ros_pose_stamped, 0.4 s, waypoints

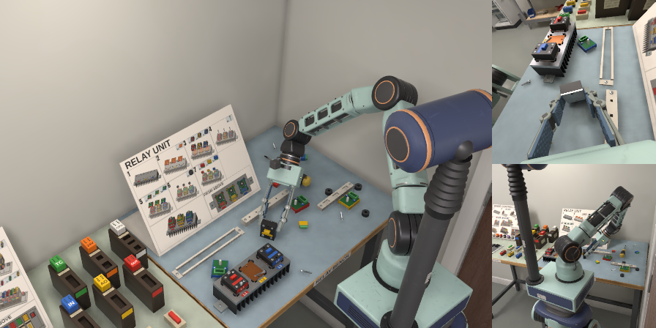R 435 89 43, -35 61 -71, 87 49 -1, 45. Base. Camera -496 985 1382, 58 -49 -65, -62 -78 4
pose: {position: {x: 0.4350, y: 0.0892, z: 0.0429}, orientation: {x: -0.468, y: -0.799, z: -0.188, w: 0.328}}
gripper: {position: 0.0451}
base: {forward: 0.0000, left: 0.0000, turn_left: 0.000}

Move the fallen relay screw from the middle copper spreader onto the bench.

pose: {position: {x: 0.4349, y: 0.0895, z: 0.0405}, orientation: {x: -0.468, y: -0.799, z: -0.187, w: 0.327}}
gripper: {position: 0.0602}
